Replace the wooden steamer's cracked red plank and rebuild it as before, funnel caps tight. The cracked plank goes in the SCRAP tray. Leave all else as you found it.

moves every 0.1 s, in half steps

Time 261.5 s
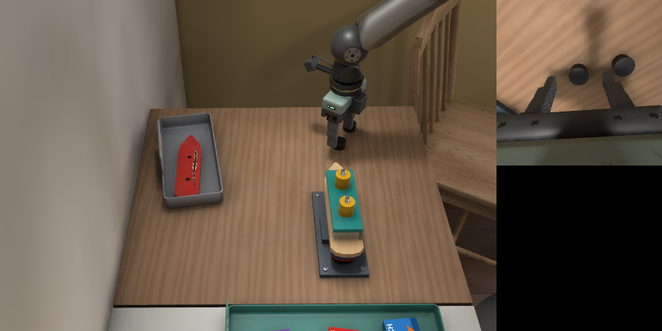C544 R547731505500600500556500583064e621620501

hold
R500514497500502500480
R500528497
R500532500
R500526500
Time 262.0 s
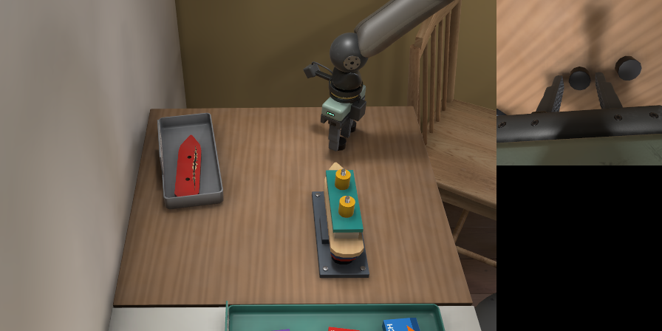C544 R547735504500600500557500582044e620622501

R500514500
hold
hold
R500500500500500500460
R500500500500500500460
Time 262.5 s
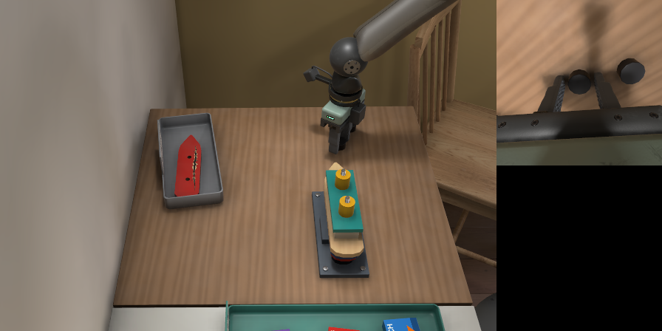C544 R547737504500600500557500582030e619623502

R500500500500500500470
hold
R500496500
R500476497
R499452492500496500500
R498430472500488500500
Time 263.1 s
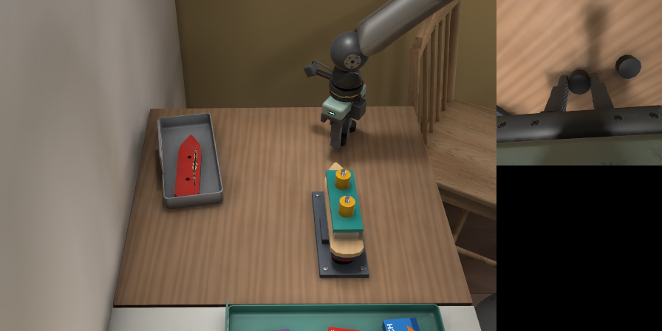C544 R547732504500600500556500583030e621620501

R496416449500480500500e524460478
R494418430500474500500
R492428420500468500500
R492436410498464499500
R492442407498464499500
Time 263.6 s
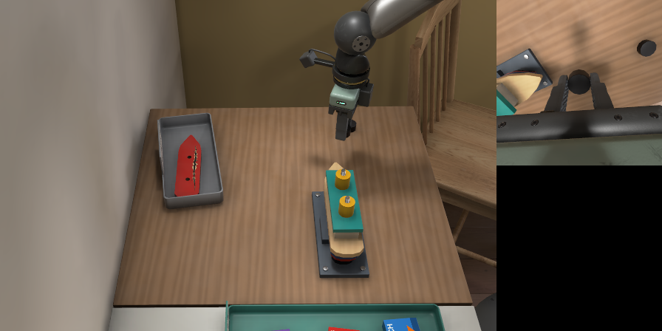C544 R546711484500600500533500594030e625610493

R490450403500462500500
R488454399500462500500
R490460397500460500500
R490464397500460500500
R491470396500460500500
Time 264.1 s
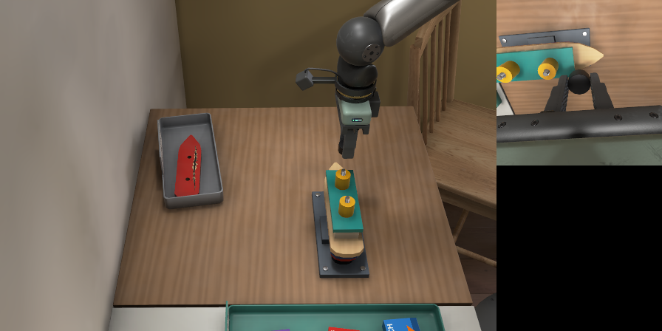C544 R543699457500600500496500600030e623607483

R492476394500460500500
R490488397500460500500
R491502409498464499500
R493520440498476499500
R499532470500488500500
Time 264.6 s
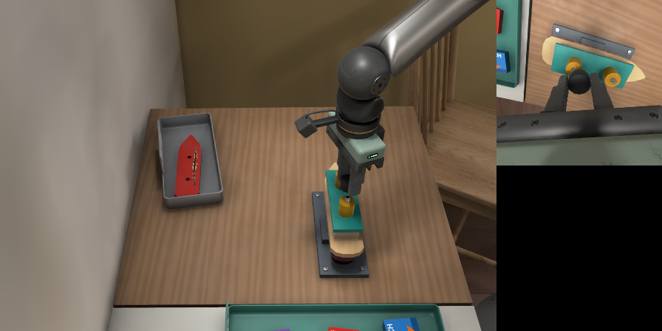C544 R540697432500600500463500593030e615611475

R499532492
R500524497499502502500
R500512500499514502500
R500504500500532500500
R500504500500566500500
